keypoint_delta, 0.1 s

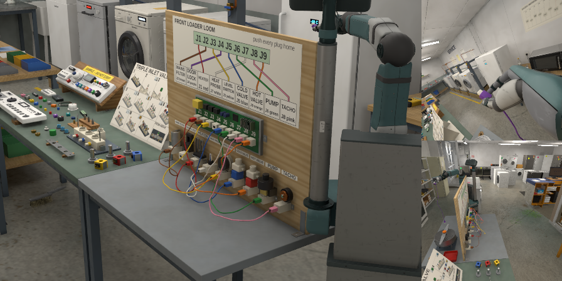R 390 385 2337, -68 37 64, 66 -9 75, 4, tips 16 34 124, 17 62 125, 7 45 63. Base. Camera 995, 0 33 94, 100 1 0

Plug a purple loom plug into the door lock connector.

R500499500503500503497501496t502515495i501486495m500500500 B487500488
